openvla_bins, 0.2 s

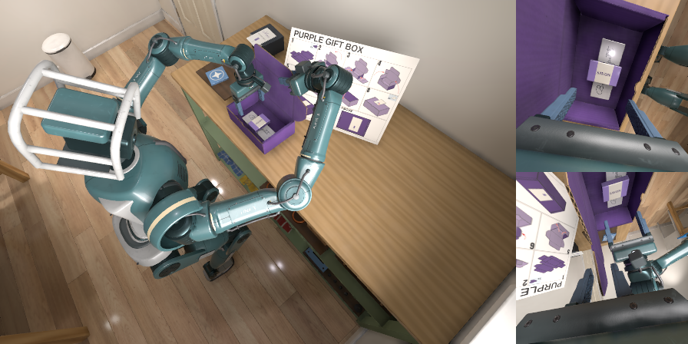R 92 -295 816, -49 -33 81, -78 58 -24, 32. L -25 -251 971, 11 44 89, -78 60 -20, 89. Base. Camera 1698, -11 -45 -89

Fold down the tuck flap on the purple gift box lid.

127 128 129 128 128 128 0 104 102 139 128 128 128 207 128 128 128
